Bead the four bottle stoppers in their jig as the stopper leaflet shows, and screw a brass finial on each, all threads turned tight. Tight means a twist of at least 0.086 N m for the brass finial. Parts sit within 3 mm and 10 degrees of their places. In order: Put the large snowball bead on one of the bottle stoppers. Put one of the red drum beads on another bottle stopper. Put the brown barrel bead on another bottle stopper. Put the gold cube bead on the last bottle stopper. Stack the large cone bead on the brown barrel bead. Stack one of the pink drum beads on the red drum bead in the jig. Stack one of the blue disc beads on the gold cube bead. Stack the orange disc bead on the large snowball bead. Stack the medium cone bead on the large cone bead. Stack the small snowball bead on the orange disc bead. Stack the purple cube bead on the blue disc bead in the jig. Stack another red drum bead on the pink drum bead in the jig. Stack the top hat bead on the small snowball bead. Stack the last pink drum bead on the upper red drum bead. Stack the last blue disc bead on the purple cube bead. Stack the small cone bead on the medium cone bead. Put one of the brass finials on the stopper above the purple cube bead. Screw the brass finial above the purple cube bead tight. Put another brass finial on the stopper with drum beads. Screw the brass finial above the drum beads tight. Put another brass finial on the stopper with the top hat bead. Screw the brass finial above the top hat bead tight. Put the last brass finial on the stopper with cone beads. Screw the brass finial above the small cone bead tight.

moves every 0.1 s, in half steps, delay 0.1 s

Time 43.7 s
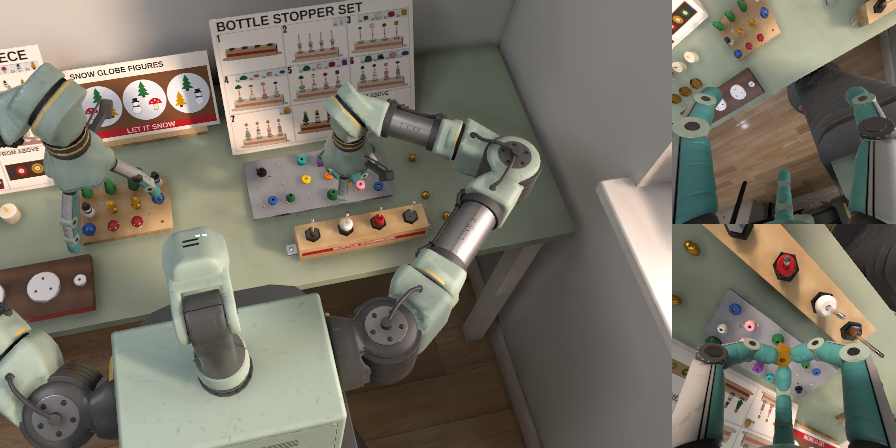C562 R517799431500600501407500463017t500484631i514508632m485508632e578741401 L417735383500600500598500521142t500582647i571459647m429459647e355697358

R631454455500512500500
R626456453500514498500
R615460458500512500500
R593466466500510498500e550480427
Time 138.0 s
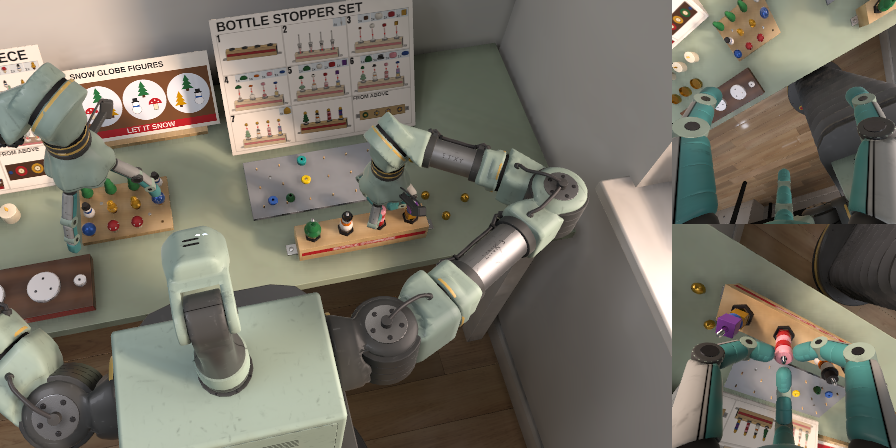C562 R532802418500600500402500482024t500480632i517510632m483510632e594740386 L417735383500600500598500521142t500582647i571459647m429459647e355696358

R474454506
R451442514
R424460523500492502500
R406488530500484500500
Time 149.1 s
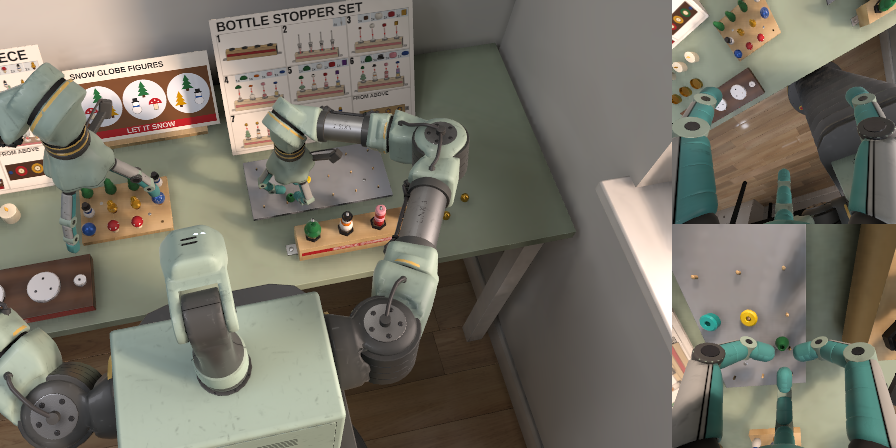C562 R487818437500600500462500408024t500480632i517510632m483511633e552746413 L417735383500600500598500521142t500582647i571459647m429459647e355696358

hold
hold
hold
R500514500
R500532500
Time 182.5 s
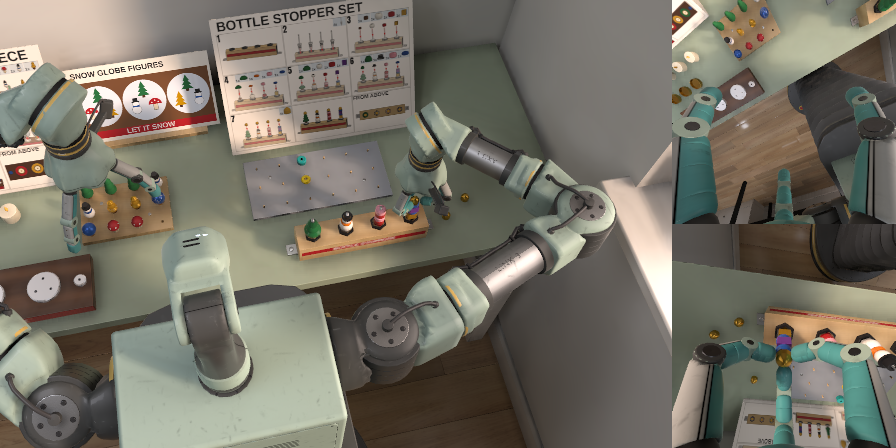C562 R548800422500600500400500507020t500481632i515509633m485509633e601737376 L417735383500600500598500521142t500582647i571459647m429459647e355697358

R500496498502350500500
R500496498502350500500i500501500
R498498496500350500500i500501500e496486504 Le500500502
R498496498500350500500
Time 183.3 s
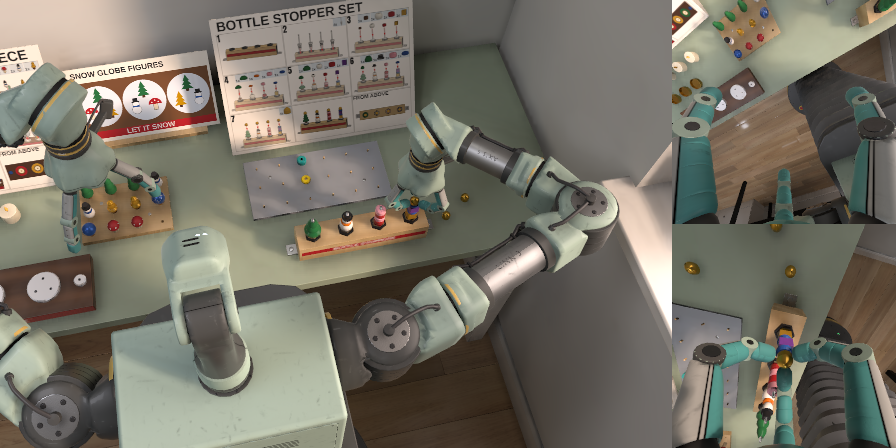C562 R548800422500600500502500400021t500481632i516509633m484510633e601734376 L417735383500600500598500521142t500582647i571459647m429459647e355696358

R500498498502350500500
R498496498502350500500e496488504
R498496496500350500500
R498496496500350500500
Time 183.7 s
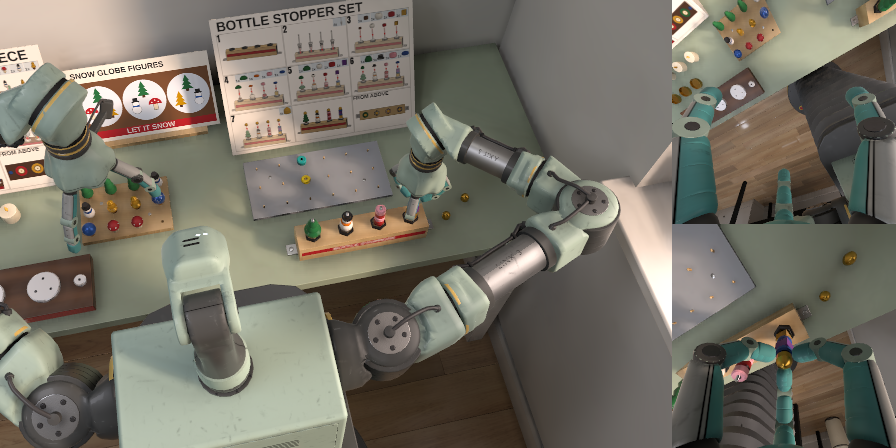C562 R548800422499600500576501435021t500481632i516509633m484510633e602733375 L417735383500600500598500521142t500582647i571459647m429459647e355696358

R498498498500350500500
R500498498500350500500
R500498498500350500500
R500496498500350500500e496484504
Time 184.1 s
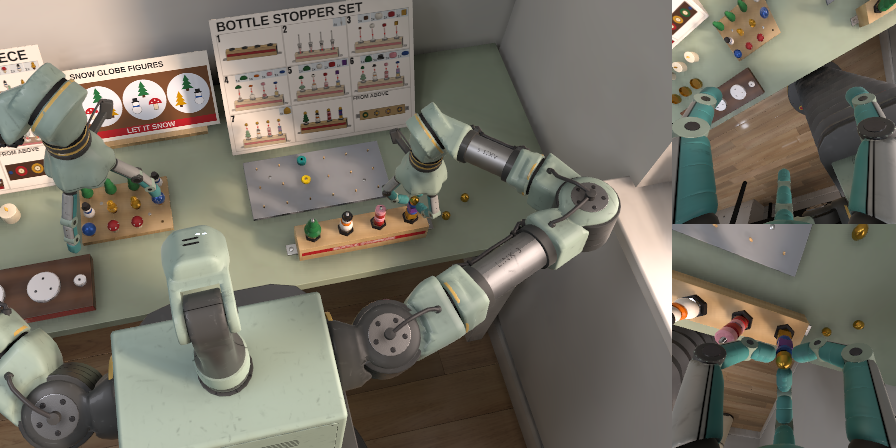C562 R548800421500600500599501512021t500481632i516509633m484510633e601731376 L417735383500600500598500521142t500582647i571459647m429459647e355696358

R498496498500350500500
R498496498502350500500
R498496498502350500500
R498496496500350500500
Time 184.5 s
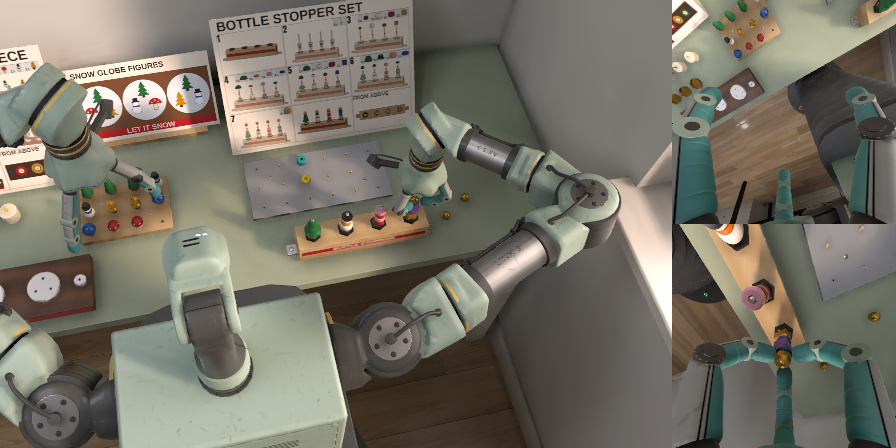C562 R548800422500600500558500582021t500481632i516509633m484510633e601729376 L417735383500600500598500521142t500582647i571459647m429459647e355697358

R498496498500358500500t500504501i496498500m504497500
R498496498500396500500t500505500i496497500
R500498498500442500500t500505500i496497500m505497500
Rt500500499i500499499m501499499
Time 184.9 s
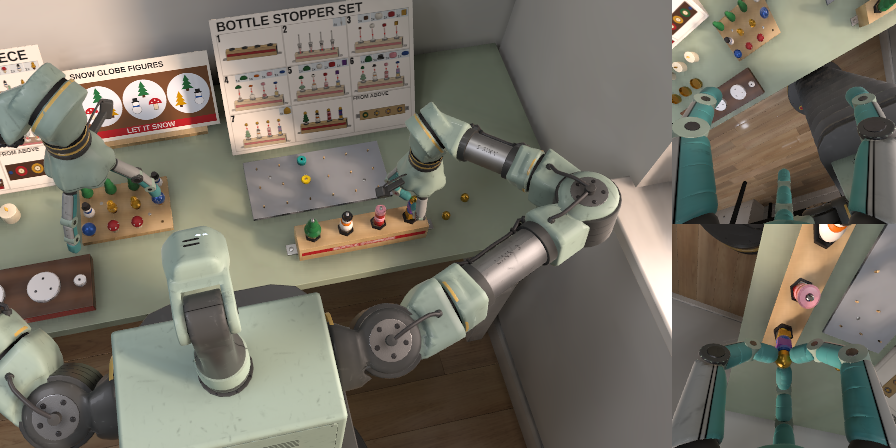C562 R548800422500600500490500599015t500484633i513508633m486508633e601728376 L417735383500600500598500521142t500582647i571459647m429459647e355696358

Rt500502498i497498497m505498496
Rt500505496i493496495m508496494
Rt500507496i491495494m509495493
hold
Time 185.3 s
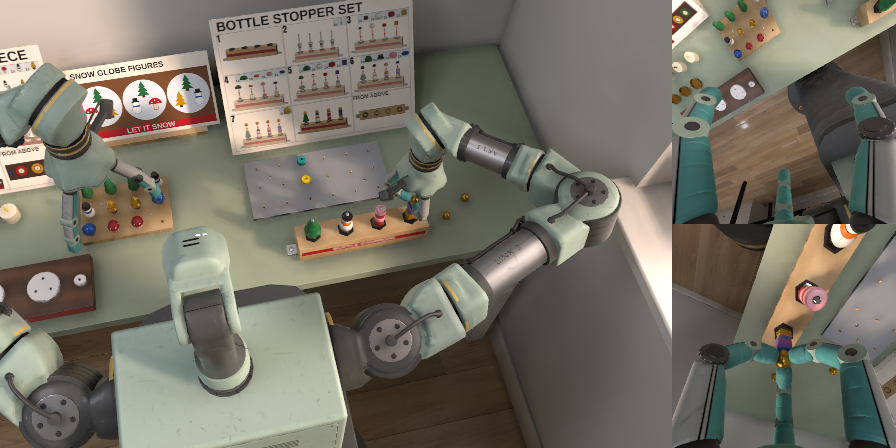C562 R548800422500600499484500599013t500485632i512507632m488507632e601728376 L417735383500600500598500521142t500582647i571459647m429459647e355696358

hold
R498496498500546500500t500504498i495497497m505496497
R498496498500592500500e495500506
R498496498500632500500
R498496498500646500500t500505497i494497496m507496496
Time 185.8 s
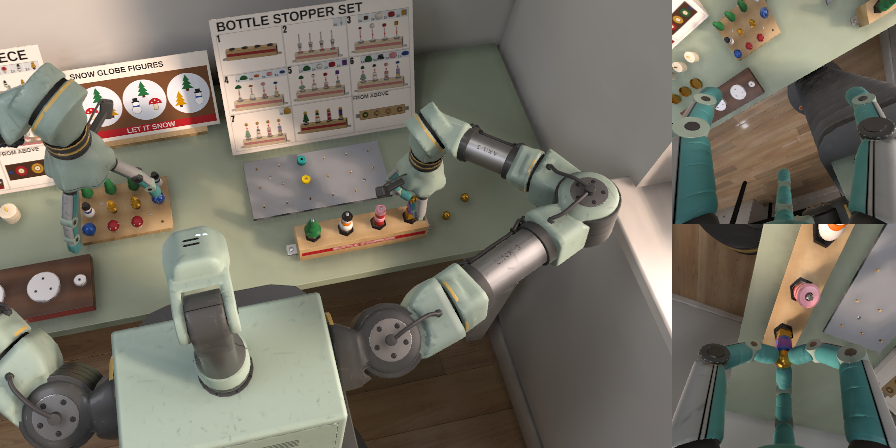C562 R548800422500600499503501600013t500485632i512507632m487507632e601728376 L417735383500600500598500521142t500582647i571459647m429459647e355697358

R500496496500652500500i493496496m508495495
R500496496500652500500t500506496i492496495m508495494
R500496496500652500500
R498496498500652500500
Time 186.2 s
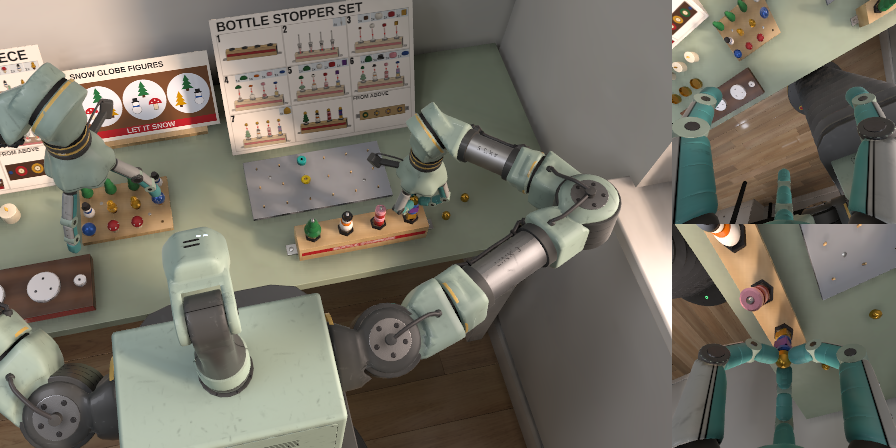C562 R548800422499600500575501566013t500485632i512507632m488507632e601730376 L417735383500600500598500521142t500582647i571459647m429459647e355697358

R498496498500652500500m508494494e500504502
R498496498500652500500
R498496498500652500500
R498496498500652500500
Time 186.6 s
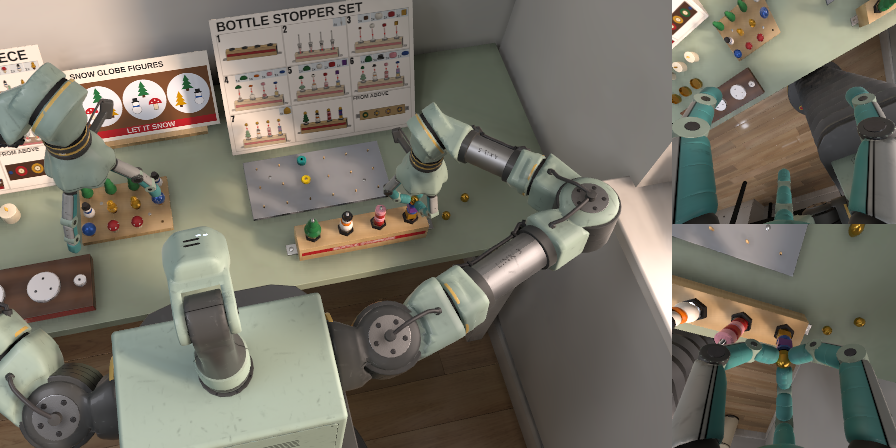C562 R548800421499600500599501487013t500485632i512507632m488507632e601731376 L417735383500600500598500521142t500582647i571459647m429459647e355696358

R498496498500652500500
R500496498500652500500
R500496498500652500500
R498496496500652500500
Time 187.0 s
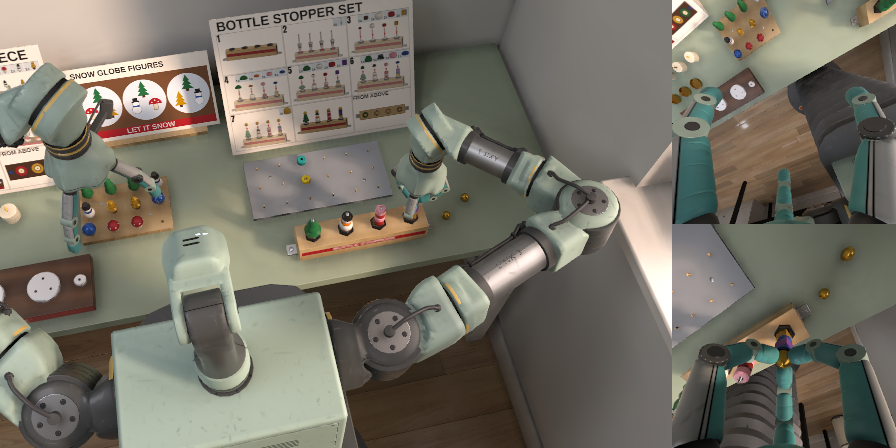C562 R548800422499600500556501417013t500485632i512507632m488507632e602733375 L417735383500600500598500521142t500582647i571459647m429459647e355696358

R498496496498652500500e494506505
R498496498500652500500
R498496498500652500500
R498496498500652500500
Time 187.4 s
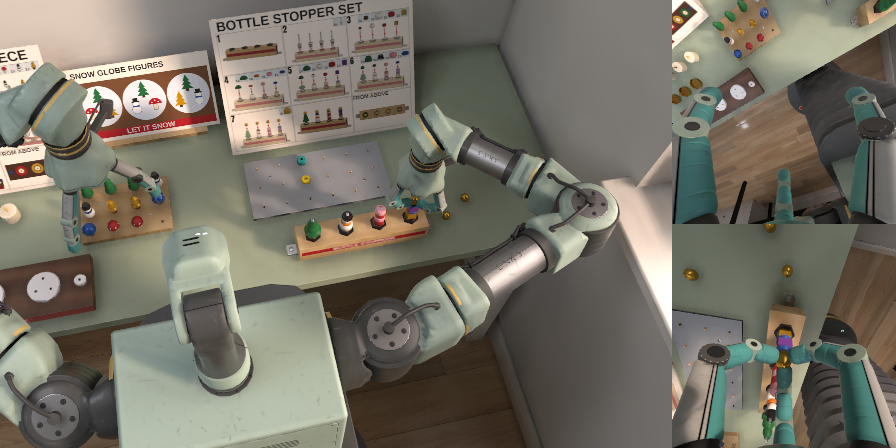C562 R548800421499600500476500403013t500485632i512507632m488507632e602734375 L417735383500600500598500521142t500582647i571459647m429459647e355696358

R498496496498652500500
R500496498498652500500e497506506
R500496498500652500500
R500496498500652498500
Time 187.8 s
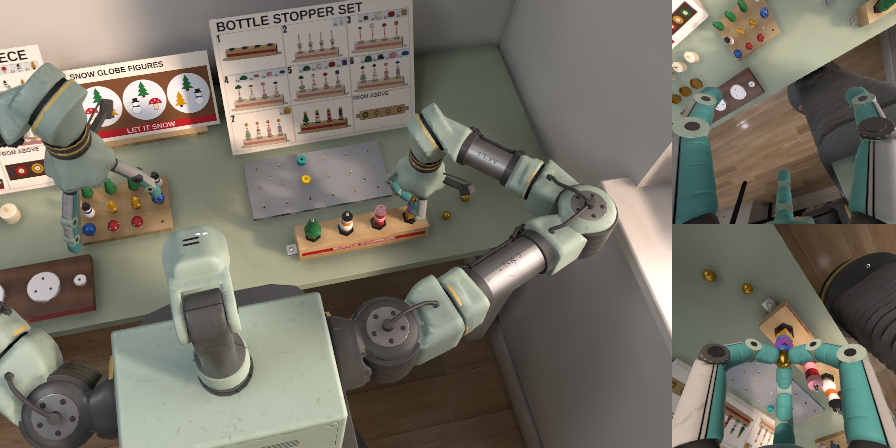C562 R548800421500600500411500454013t500485632i512507632m488507632e602736375 L417735383500600500598500521142t500582647i571459647m429459647e355696358

R498498496500652498500
R498496496500652500500m507494494
R498498498500652500500
R500496498500644500500t500504497i494497496m505495496e498504504
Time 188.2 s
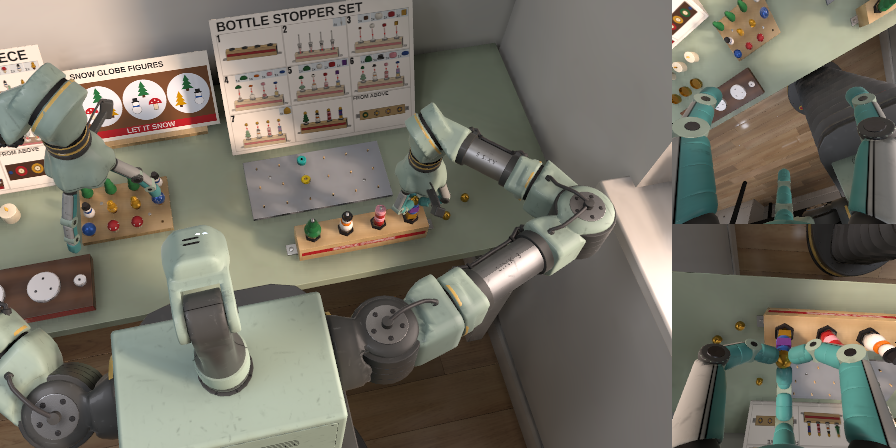C562 R548800421500600500407500536013t500485632i512507632m488507632e601738376 L417735383500600500598500521142t500582647i571459647m429459647e355696358

Rt500502499i498499499m502498499
R498496498500536500500t500499500i501500500m500501500
R498496498500462500500t500498500i502501500m499501500
R498496498500406500500t500497500i502501500m498501500
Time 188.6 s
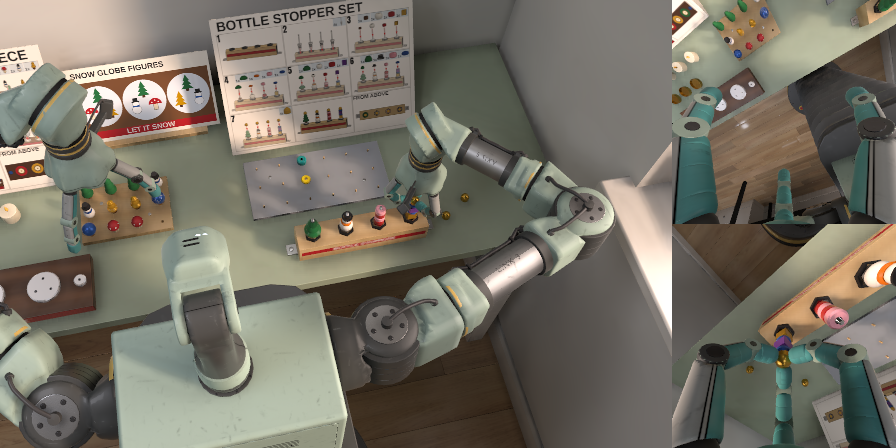C562 R548800421500600499444501583014t500484632i513507632m487508633e601738376 L417735383500600500598500521142t500582647i571459647m429459647e355697358

R498498498500370500500
R500498496500356500500i501501500
R500498496500352500500t500501500m499501500
R500496496500350500500
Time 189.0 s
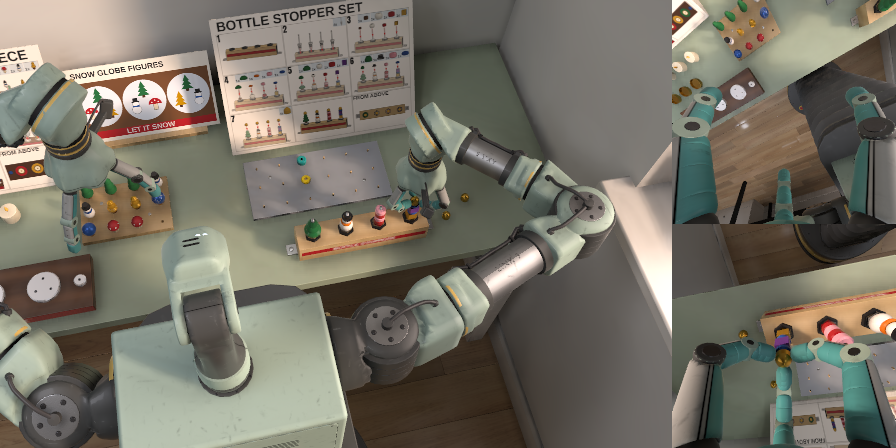C562 R548800422500600500407500537019t500481632i515508632m485509633e601737376 L417735383500600500598500521142t500582647i571459647m429459647e355696358

R498496498500350500500t500501500i501500500m499501500
R498496498502350500500t500499500m499500500e498486504 Le500502502
R498498498502350500500
R498496498500350500500
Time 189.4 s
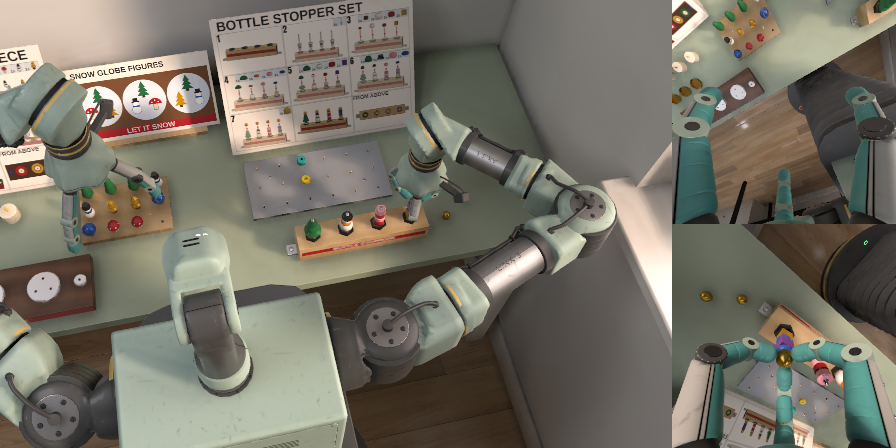C562 R548800421500600500410500456020t500482632i516509632m484509633e601736376 L417735383500600500598500521142t500582647i571459647m429459647e355696358

R500496496500350500500i500501500
R500496496500350500500
R500496498500350500500
R498498498500350500500
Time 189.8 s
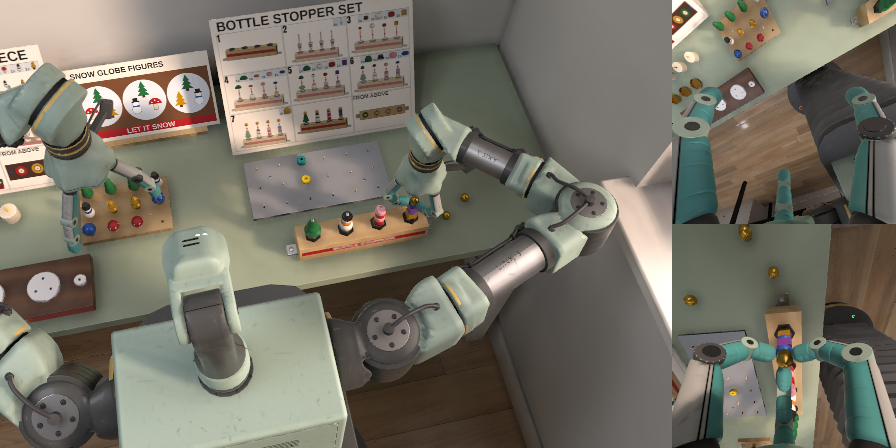C562 R548800421500600500472500404021t500481632i516509633m484509633e602734376 L417735383500600500598500521142t500582647i571459647m429459647e355697358

R498498498500350500500e496488504
R498496498500350500500
R498496498500350500500
R498496498500350500500
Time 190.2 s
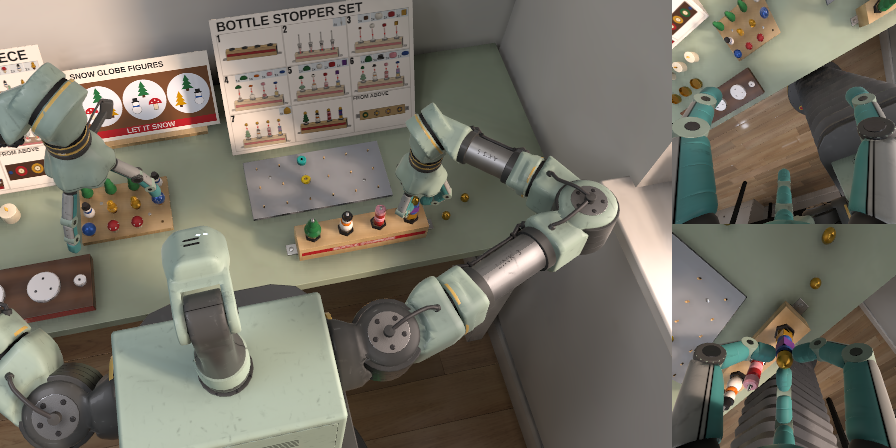C562 R548800422500600500552500415021t500481632i516510633m484509633e601733376 L417735383500600500598500521142t500582647i571459647m429459647e355697358

R500498498502350500500
R500498498502350502500
R500498498500350502500e498486502
R500496496500350500500
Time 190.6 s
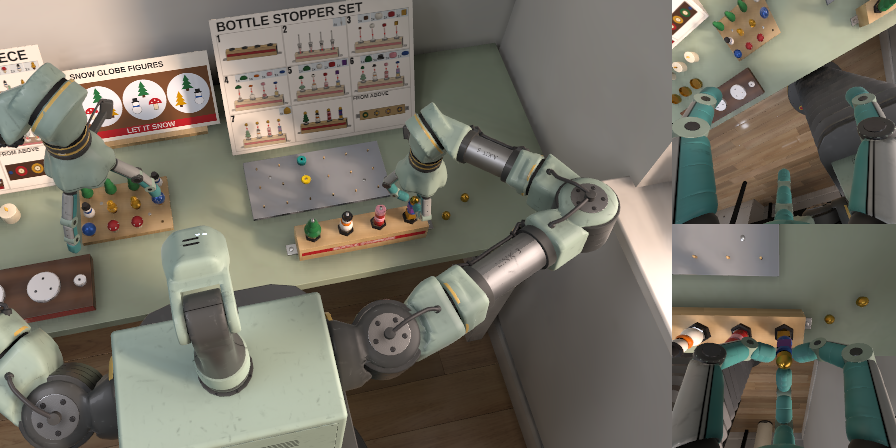C562 R548801422500600500598500481021t500481632i516510633m484509633e601732376 L417735383500600500598500521142t500582647i571459647m429459647e355697358

R498496498500350500500
R498496498500350500500
R498496498500350500500
R498496498502350500500
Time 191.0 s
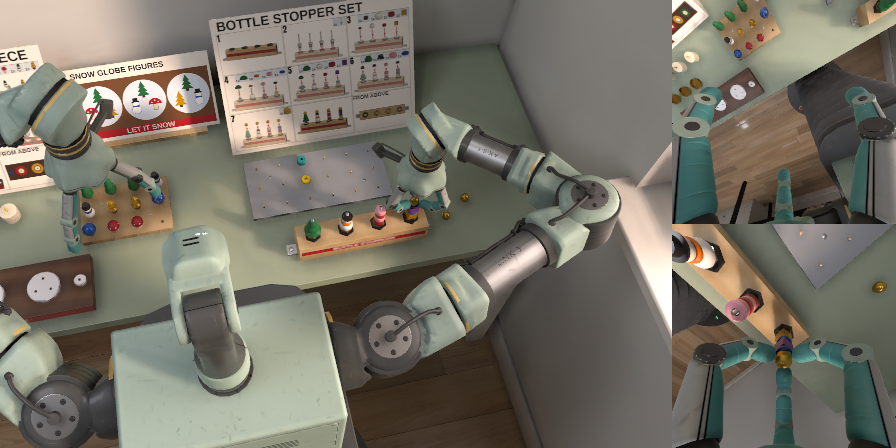C562 R548801422499600499580501560021t500481632i516510633m484509633e601730376 L417735383500600500598500521142t500582647i571459647m429459647e355696358

R498496496502350500500
R498496496500358500500t500504500i497498500m504498500e495484506
R500498498500396500500t500505500i496497500m505497500
Rt500505500i496497500
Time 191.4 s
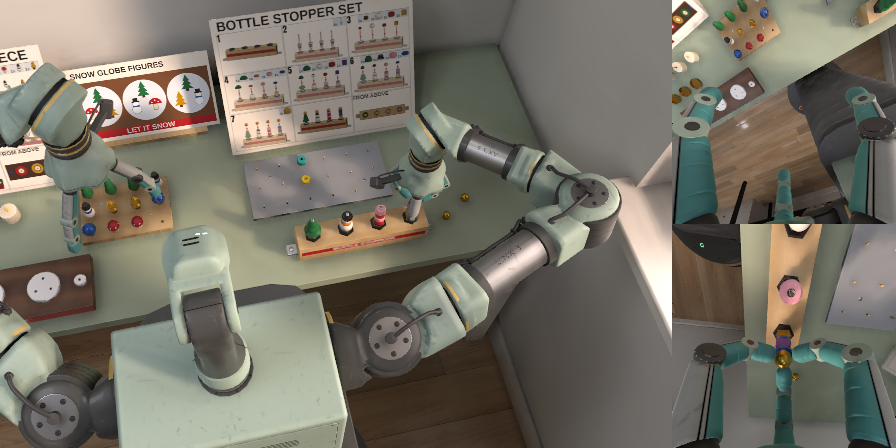C562 R548800421500600500510500600019t500482632i515509633m485509633e601729376 L417735383500600500598500521142t500582647i571459647m429459647e355696358

R500498498500478500500t500499500i500499500m501499499
Rt500502498i497498497m504498496
Rt500505496i493496494m508496494
Rt500507496i491495494m510495494
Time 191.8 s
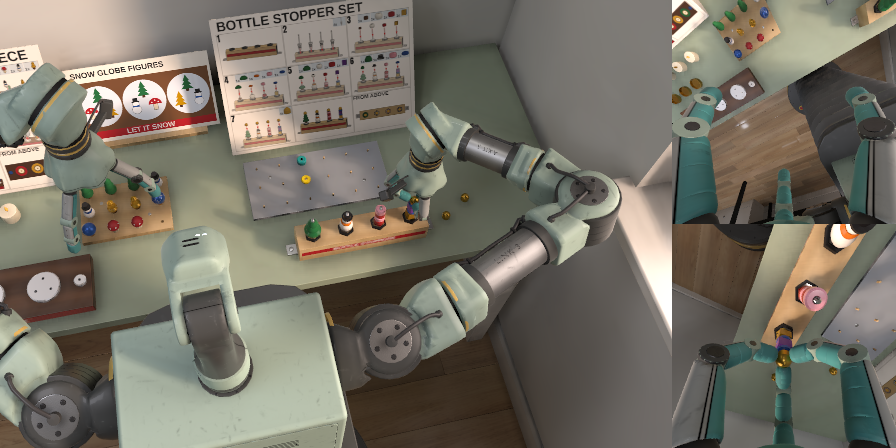C562 R548800421500600499484500599015t500484633i513508633m487507633e601727376 L417735383500600500598500521142t500582647i571459647m429459647e355697358

R498496498
Rm508496495
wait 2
R498496498500544500500t500509494i488493491m513493490
R498496498500590500500t500513491i484490487m517490486
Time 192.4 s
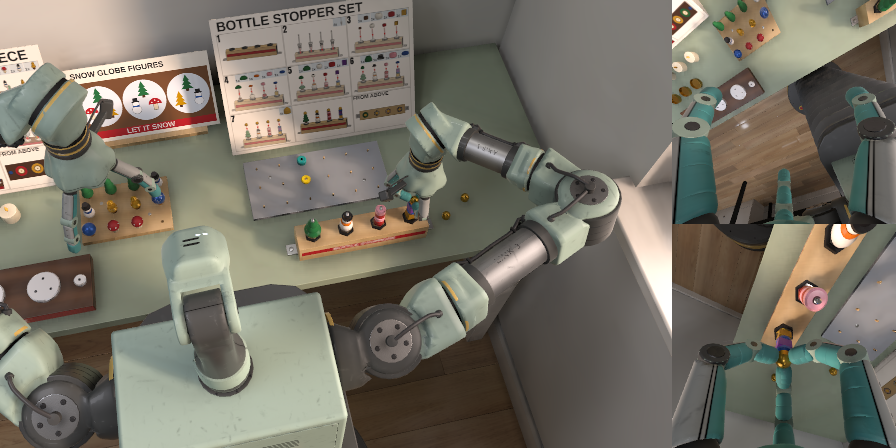C562 R548801422500600499484501599013t500485632i512507632m488507632e601727376 L417735383500600500598500521142t500582647i571459647m429459647e355697358

R500496498500628500500i483490486m517490485
R500496496500640498500
R500496496500644498500
R498496496500644500500
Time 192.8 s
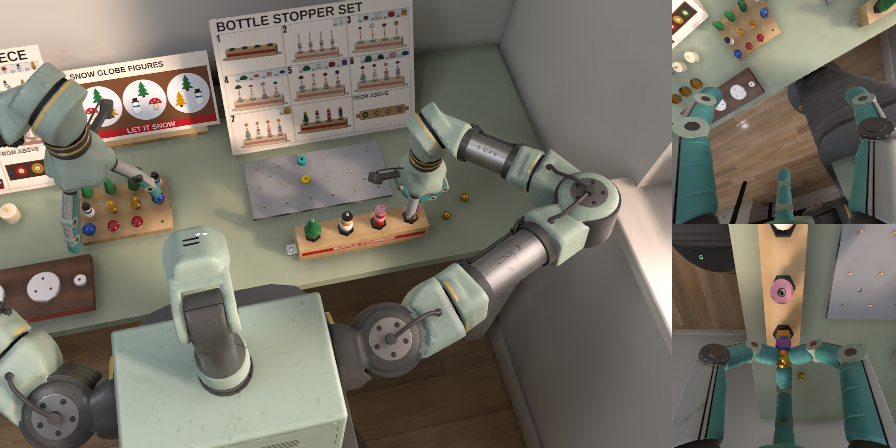C562 R548801422500600499540501592012t500486632i512507632m488507632e601729376 L417735383500600500598500521142t500582647i571459647m429459647e355697358

R498496496500646500500e496504504
R498496496500646500500
R498496498500646500500
R498496498500646500500
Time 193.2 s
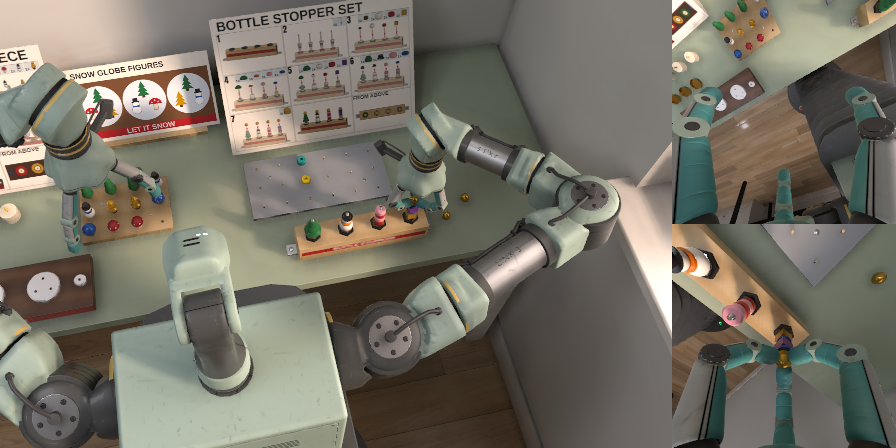C562 R548801421499600500594501535012t500486632i512507632m488507632e601730376 L417735383500600500598500521142t500582647i571459647m429459647e355697358

R498496498500646500500
R500496498500646500500
R500496496500646500500
R500496498500646500500
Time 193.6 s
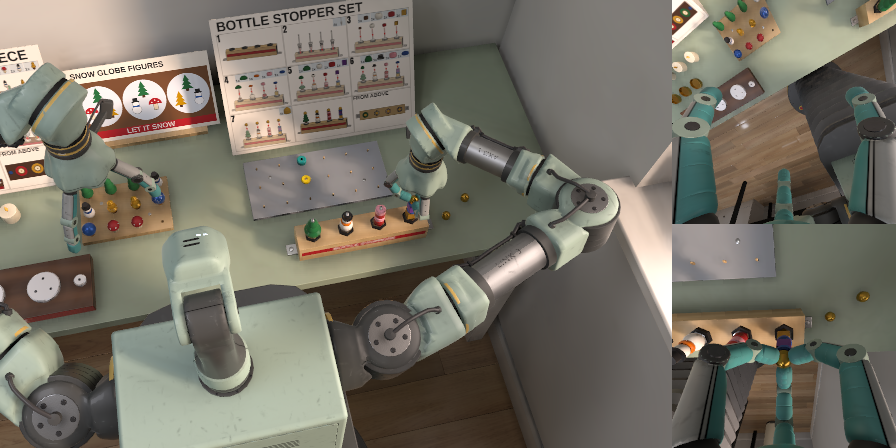C562 R548801422499600500590500456012t500486632i512507632m488507632e601732376 L417735383500600500598500521142t500582647i571459647m429459647e355697358

R498496498500646500500e496504504
R498496498500644500500
R498496498500628500500
R498496498500610500500
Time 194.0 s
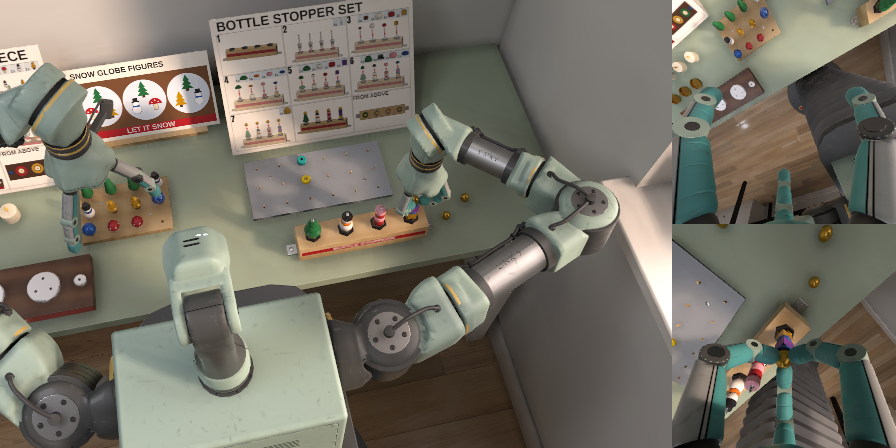C562 R548801421499600500530500405012t500486632i513507632m489507632e601733376 L417735383500600500598500521142t500582647i571459647m429459647e355697358

R498496498500596500500t500509494i486493490m512491490
R498496498500590500500i487494491m511491491
R498496498500588500500
R498496498500588500500
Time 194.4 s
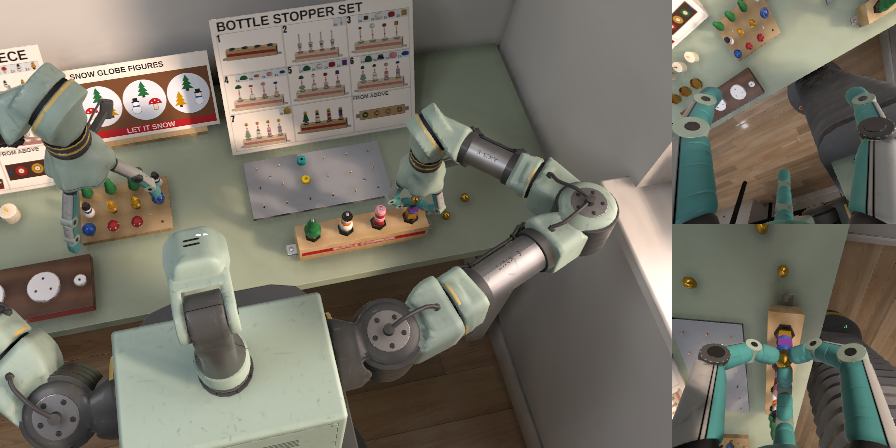C562 R548801422500600500472500404012t500485632i513507632m489507632e601734376 L417735383500600500598500521142t500582647i571459647m429459647e355697358

R498496498500588500500
R500496496500588500500
R500496496500586500500i486494490m511490490
R500496496500584498500t500511493i483494488m513489488e499500506
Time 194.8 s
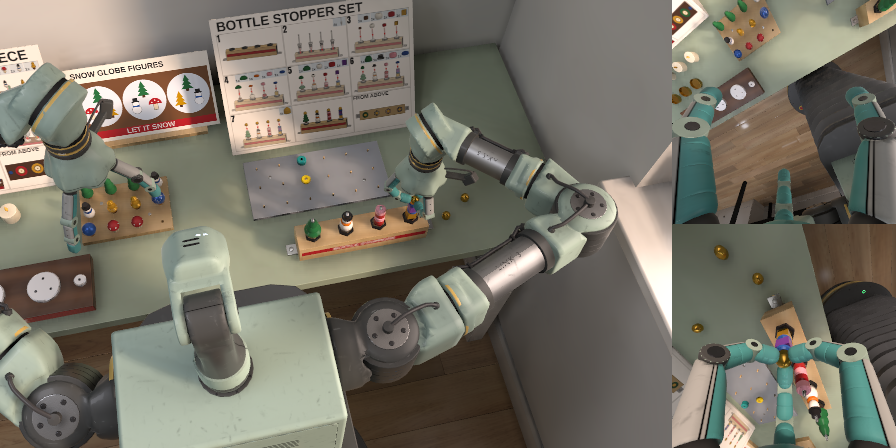C562 R548801422500600500431500428012t500485632i514506632m489508632e601736376 L417735383500600500598500521142t500582647i571459647m429459647e355697358

R498496498500570498500t500512491i482493486m514488486
R498496498500552498500t500513491i481493486m515487486
R498496498500538500500i480494485m514486486
R498496496500490500500
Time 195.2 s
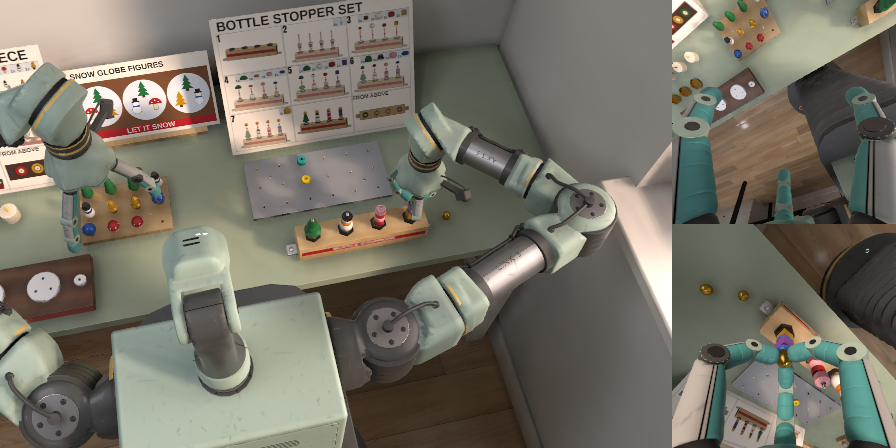C562 R548801422500600500408500461012t500486632i514505632m490509632e601736376 L417735383500600500598500521142t500582647i571459647m429459647e355697358

hold
hold
hold
R500496498
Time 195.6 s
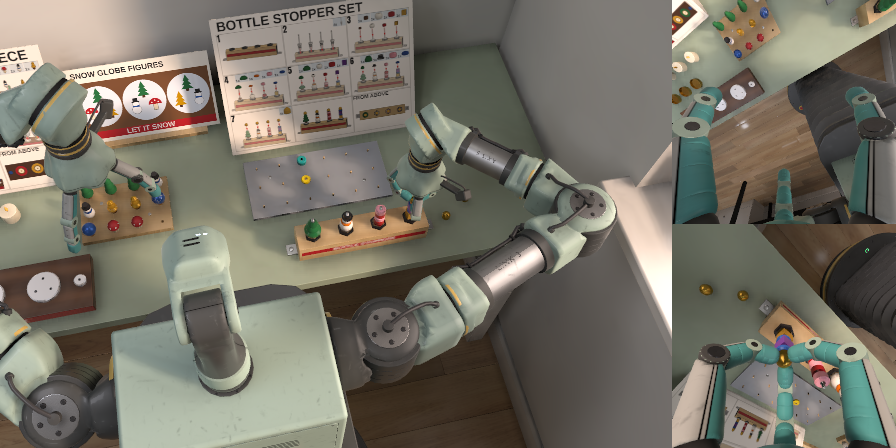C562 R548801421500600500409500458012t500486632i514506632m489508632e601736376 L417735383500600500598500521142t500582647i571459647m429459647e355697358

Rt500508495i487496492m509491492
Rt500501499i497499499m502498499
Rt500499500i501500500m499500500
Rt500497500i502501500m498501500
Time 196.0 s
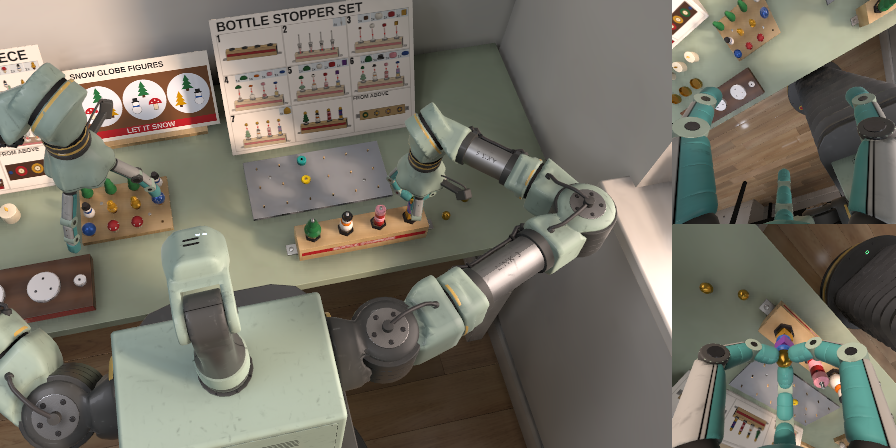C562 R548801422500600500410500457013t500485632i514506632m489508632e601736376 L417735383500600500598500521142t500582647i571459647m429459647e355697358

Rt500497500i503502500m497501500
Rt500496500m497502500
Rt500498500
Rm497501500
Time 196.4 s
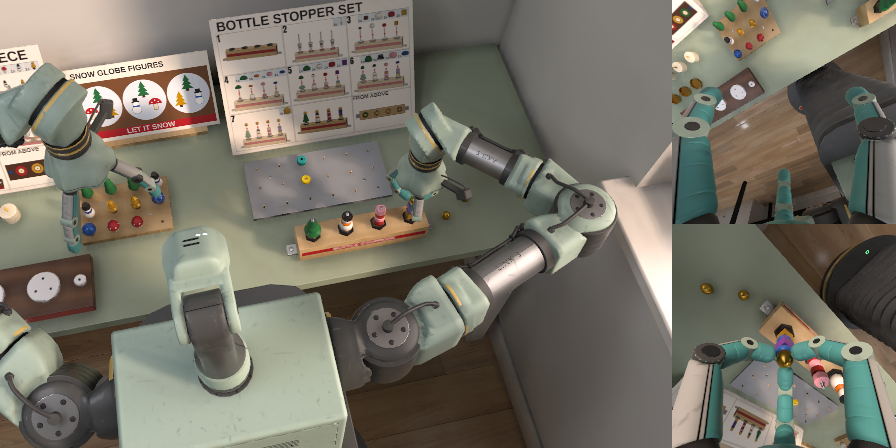C562 R548801422500600500410500457022t500480632i518508633m485511633e601736376 L417735383500600500598500521142t500582647i571459647m429459647e355697358

Ri500502500
Rt500499501i500502500m498500500
hold
Rm499500500
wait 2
R498482498
R502466498t500501500m500499500
R514456503502496500500
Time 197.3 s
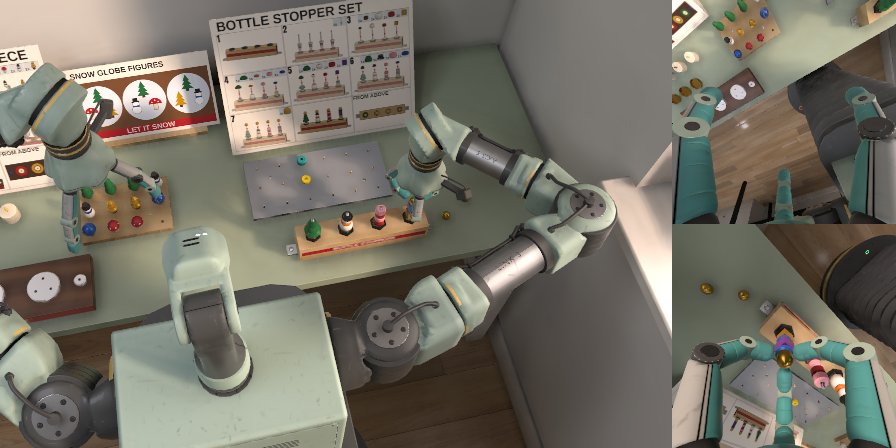C562 R548800422500600500410500457024t500479633i518510633m483511633e601736376 L417735383500600500598500521142t500582647i571459647m429459647e355697358

R531460507502486500500
R537472509500452500500
R535486509500418500500
R529496508500390500500
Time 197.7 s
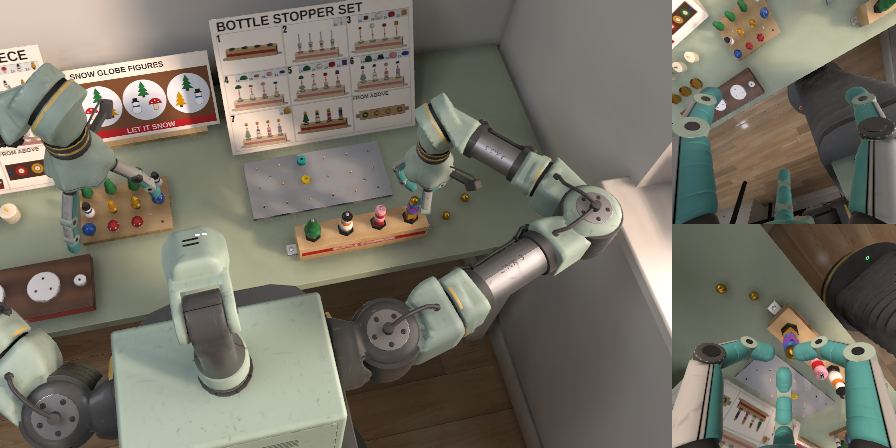C562 R552794423500600500413500451024t500480633i518510633m483510633e603734374 L417735383500600500598500521142t500582647i571459647m429459647e355697358

R527502508500378500500
R527504508500372500500
R527504506500372500500
R527506506500372500500
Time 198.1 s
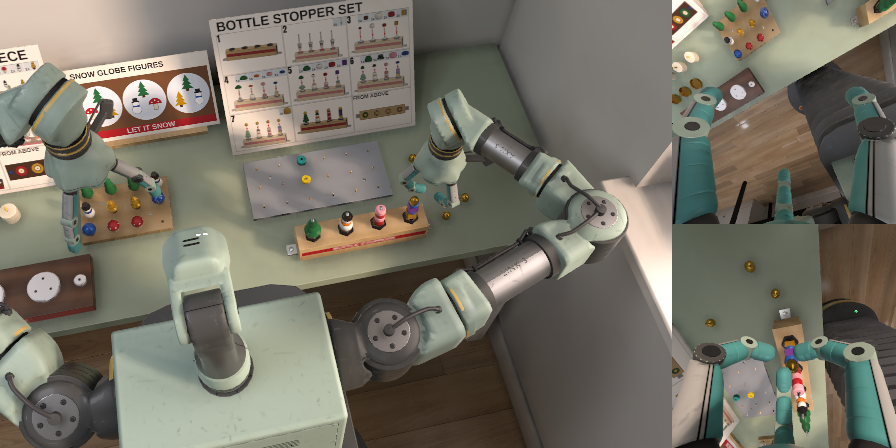C562 R557795425500600500459500409024t500480633i518510633m483510633e604734372 L417735383500600500598500521142t500582647i571459647m429459647e355697358

R527508506502372500500
R527512506502372500500e502494496 Le500502502
R527516506502374500500
R527524508500390500500
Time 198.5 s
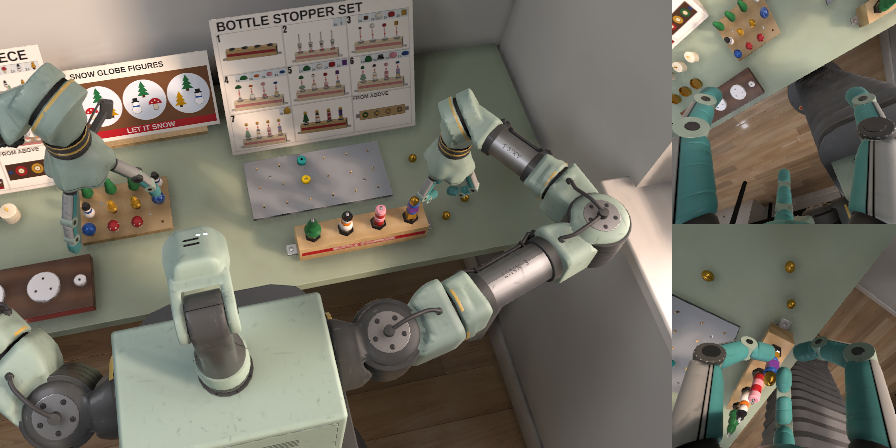C562 R561796426500600500529500404024t500480633i518510633m483510633e605734370 L417735383500600500598500521142t500582647i571459647m429459647e355697358

R529540508500410500500
R531568507500442500500
R529594508
R522602504
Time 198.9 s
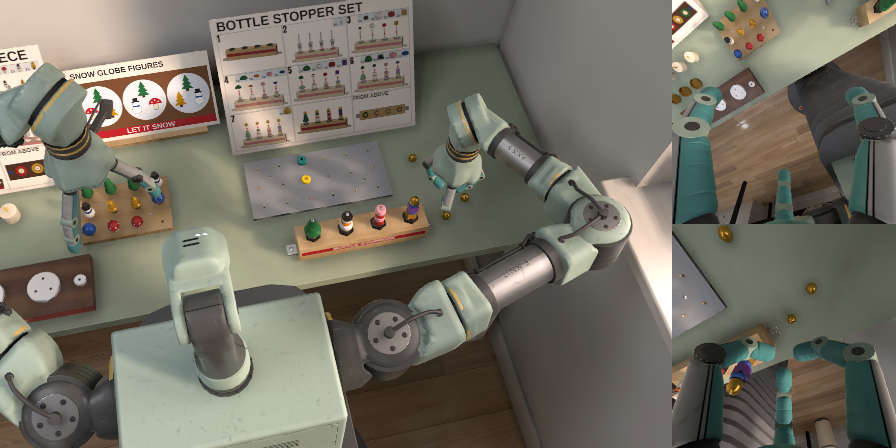C562 R566803428499600499574500433024t500480633i518510633m483510633e605734369 L417735383500600500598500521142t500582647i571459647m429459647e355697358

R512592501
R506558499
R502528498
hold
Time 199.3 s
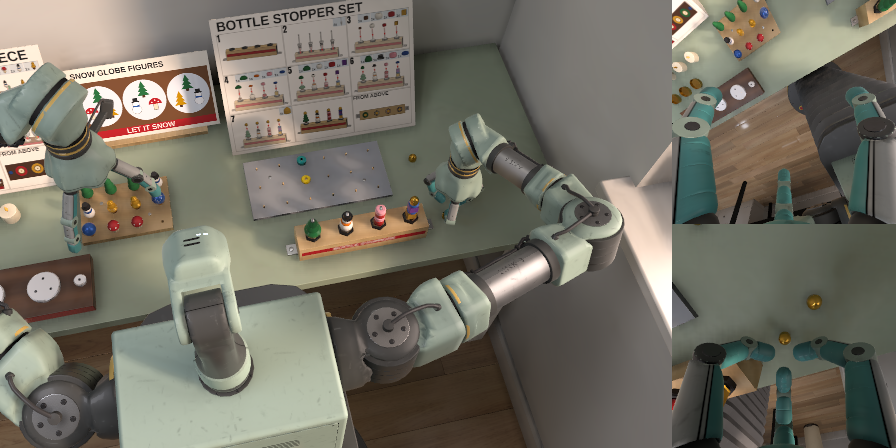C562 R569818428499600499577500437024t500480633i518510633m483510633e604738371 L417735383500600500598500521142t500582647i571459647m429459647e355697358

hold
hold
hold
R498516498
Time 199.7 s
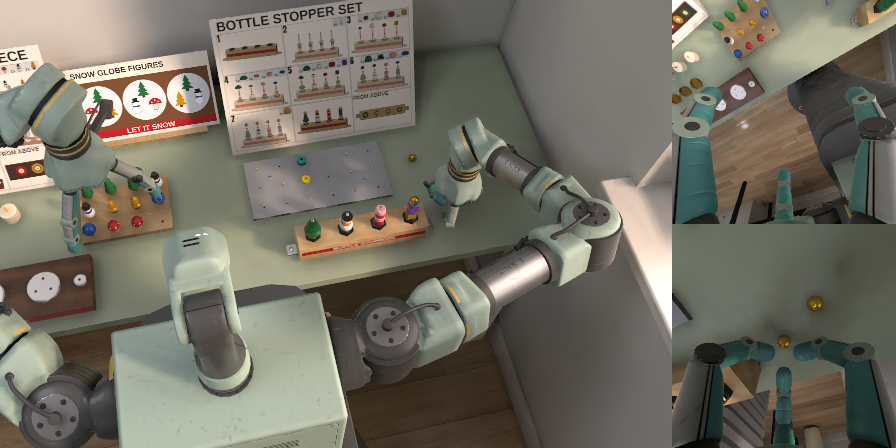C562 R569819428499600500577500436024t500480633i518510633m483510633e604738371 L417735383500600500598500521142t500582647i571459647m429459647e355697358

R500534496
R500548496
R500548496
R498534498
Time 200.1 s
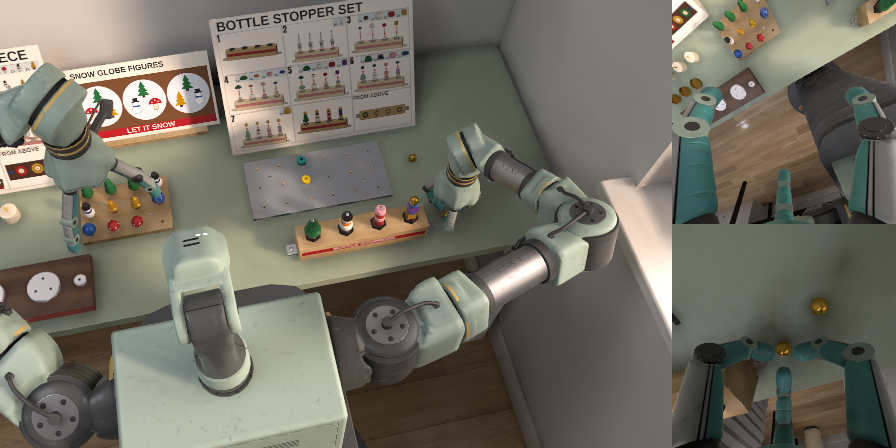C562 R569825428499600500577500437024t500480633i518510633m483510633e604740372 L417735383500600500598500521142t500582647i571459647m429459647e355697358

hold
hold
Rt500504500i496498500m504498500
Rt500505500i495498500
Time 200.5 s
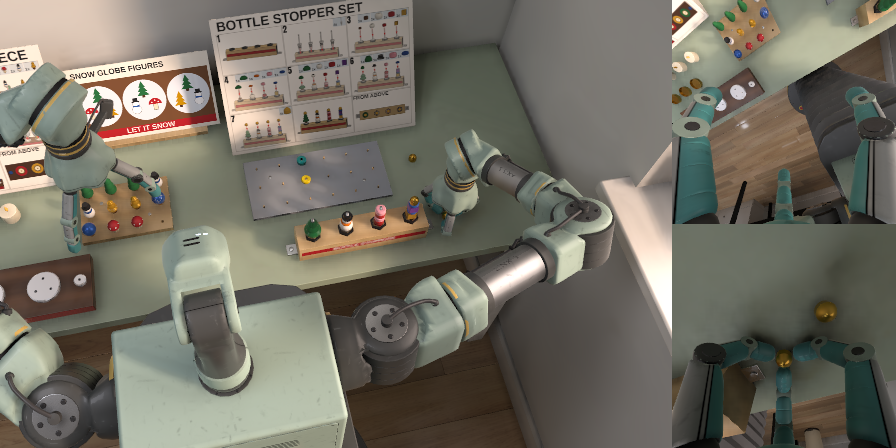C562 R569829428499600500577500437023t500481633i517510633m483510633e603741373 L417735383500600500598500521142t500582647i571459647m429459647e355697358

Rt500505500i495498500m504498500
Rt500504500i495497500m504498500
Rt500499500i500500499m502499500
Rt500501498i497498497m503498498
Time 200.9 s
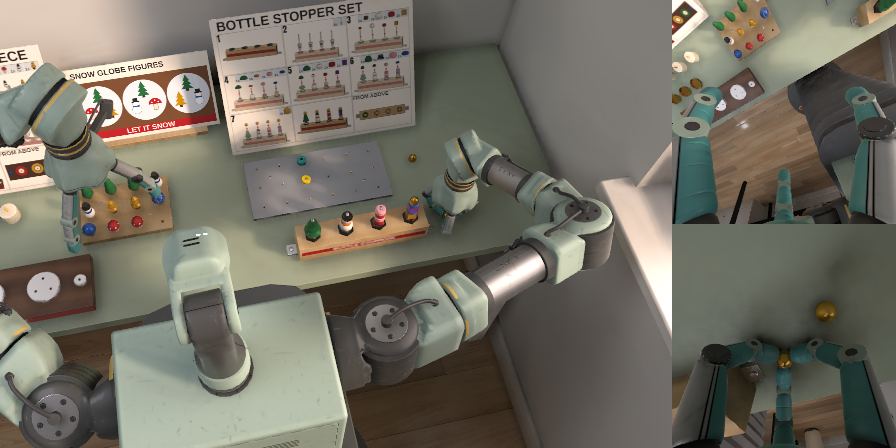C562 R569828428499600500577500436014t500485634i513508634m487508633e603741373 L417735383500600500598500521142t500582647i571459647m429459647e355697358

Rt500504496i494496495m505497495
Rt500504497m505497496
Ri495497497m504498497
hold
